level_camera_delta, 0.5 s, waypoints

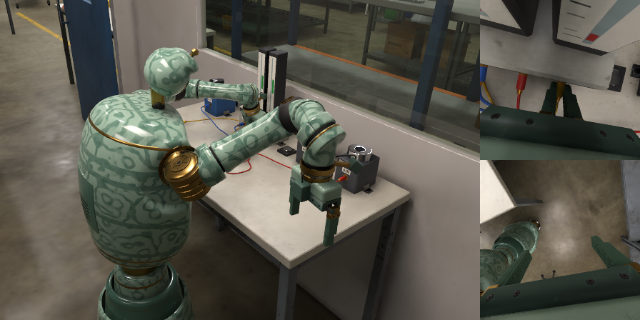R 161 581 770, 0 100 0, 48 0 -88, 110. L 99 818 1707, 29 93 23, 63 0 -78, 12. Base. Camera 875, 1 49 87, 100 -2 0

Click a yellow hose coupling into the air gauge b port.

R499500500500500500500 L500497499500500500522 B500500501
